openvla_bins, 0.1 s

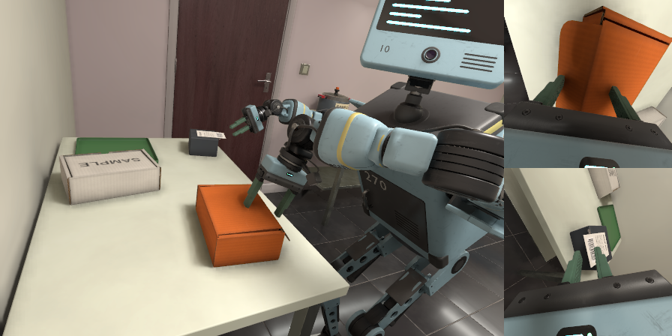R -73 -158 1209, -79 52 -33, -35 -82 -46, 24. L 30 96 717, -47 85 24, -82 -32 -47, 84. Base. Camera 1253, 16 -91 -38

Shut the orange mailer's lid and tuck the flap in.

128 128 128 128 128 128 56 131 124 128 125 125 134 194 128 128 128
